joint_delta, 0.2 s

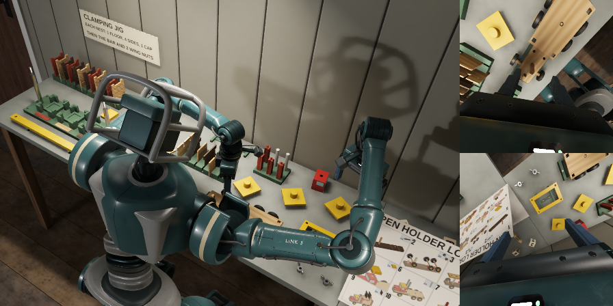R joints 157 73 -128 95 -71 115 -143, 363 -447 1117, 1 0 -100, 29 96 0, 110. L joints 100 3 -86 105 -78 90 36, 303 -78 961, -3 -2 -100, -92 -40 3, 61. Torso joints 325. Base. Camera -514 -564 1983, 63 38 -68, 54 -84 4

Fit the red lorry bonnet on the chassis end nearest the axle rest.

L503587506574518501581500 B500500500
